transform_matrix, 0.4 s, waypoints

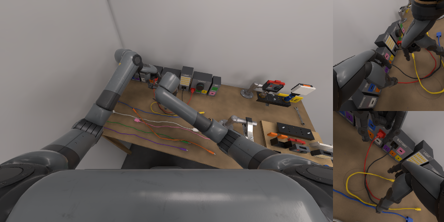R 535 -13 893, -20 6 -98, 94 -25 -21, 70, tips 17 -13 122, 29 104 124, 6 44 75, -13 40 67. L 628 80 953, -1 -5 -100, -52 85 -4, 14, tips 25 -24 124, 26 -75 125, 6 -35 76, -12 -33 68. Base. Head 0 58. Camera 119 0 1441, 53 0 -85, 0 -100 0
right matrix: 0.261 0.945 -0.197 0.535 0.965 -0.255 0.058 -0.013 0.005 -0.205 -0.979 0.893; gripper: 0.070; thumb: 0.017 -0.013 0.122; index: 0.029 0.104 0.124; middle: 0.006 0.044 0.075; ring: -0.013 0.040 0.067
left matrix: -0.855 -0.519 -0.006 0.628 -0.518 0.854 -0.052 0.080 0.032 -0.041 -0.999 0.953; gripper: 0.014; thumb: 0.025 -0.024 0.124; index: 0.026 -0.075 0.125; middle: 0.006 -0.035 0.076; ring: -0.012 -0.033 0.068
base: 0.000 0.000 0.000
head: -0.001 1.014

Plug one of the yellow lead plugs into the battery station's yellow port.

right matrix: 0.274 0.946 -0.172 0.539 0.962 -0.269 0.052 -0.019 0.003 -0.180 -0.984 0.891; gripper: 0.046; thumb: 0.017 0.005 0.120; index: 0.028 0.088 0.122; ring: -0.014 0.040 0.067
left matrix: -0.855 -0.519 -0.006 0.628 -0.518 0.854 -0.051 0.079 0.032 -0.041 -0.999 0.953; gripper: 0.013; thumb: 0.024 -0.024 0.124; index: 0.026 -0.074 0.125; ring: -0.013 -0.033 0.067
base: 0.000 0.000 -0.001
